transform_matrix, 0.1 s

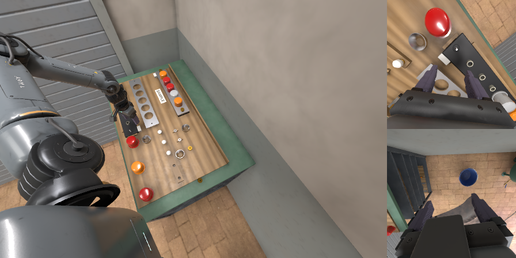R 363 -337 267, 0 0 -100, 0 -100 0, 94. L 164 642 108, 0 0 -100, -46 89 0, 66. Base. Head 55 61. Camera 197 54 831, 27 40 -87, 82 -57 0
right matrix: 1.000 0.000 0.000 0.363 0.000 -1.000 0.000 -0.337 0.000 0.000 -1.000 0.267; gripper: 0.094
left matrix: -0.887 -0.462 0.000 0.164 -0.462 0.887 0.003 0.642 -0.001 0.002 -1.000 0.108; gripper: 0.066
base: 0.000 0.000 0.000
head: 0.968 1.065

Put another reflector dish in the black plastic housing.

left matrix: -0.948 -0.317 0.001 0.166 -0.317 0.948 0.002 0.614 -0.001 0.002 -1.000 0.108
